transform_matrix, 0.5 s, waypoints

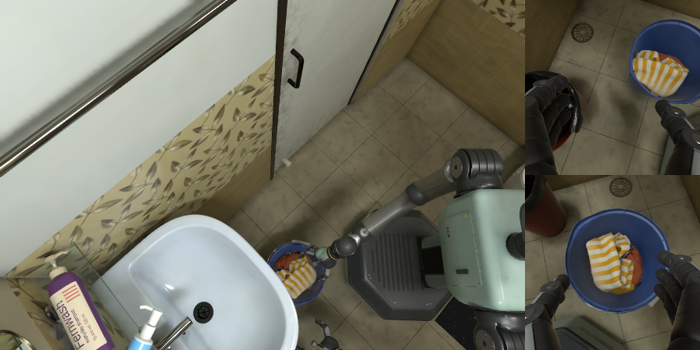R 484 40 412, 46 31 -83, 56 -83 -1, 104, tips 0 -62 145, 23 60 147, 0 60 147, -23 60 147. L 498 311 450, 49 -27 -83, -50 -87 -1, 105, tips 0 63 145, 23 -60 147, 0 -60 147, -23 -60 147. Camera 682 94 1898, 2 -30 -95, -100 -3 -1
right matrix: 0.695 0.556 0.457 0.484 0.460 -0.831 0.312 0.040 0.553 -0.007 -0.833 0.412; gripper: 0.104; thumb: 0.000 -0.062 0.145; index: 0.023 0.060 0.147; middle: 0.000 0.060 0.147; ring: -0.023 0.060 0.147
left matrix: 0.718 -0.495 0.489 0.498 -0.419 -0.869 -0.265 0.311 0.556 -0.014 -0.831 0.450; gripper: 0.105; thumb: 0.000 0.063 0.145; index: 0.023 -0.060 0.147; middle: 0.000 -0.060 0.147; ring: -0.023 -0.060 0.147

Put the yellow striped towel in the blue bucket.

right matrix: 0.691 0.551 0.468 0.470 0.451 -0.834 0.317 0.032 0.565 -0.008 -0.825 0.443
left thumb: 0.000 0.062 0.145
